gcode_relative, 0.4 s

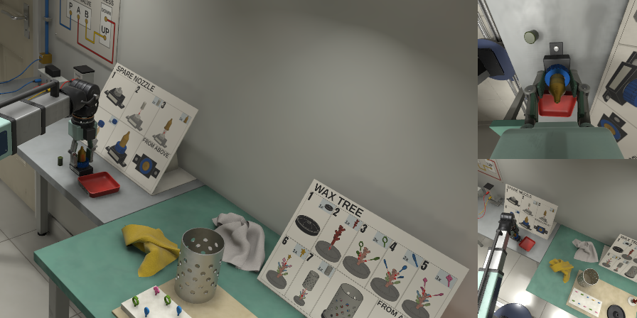R 649 232 43, 0 0 -100, 100 0 0, 43. Camera -167 -1031 922, 69 55 -47, 68 -71 17

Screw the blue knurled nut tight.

G91 G1 X0.0 Y-0.1 Z0.0 A0.0 B0.2 C-0.1 S56.9
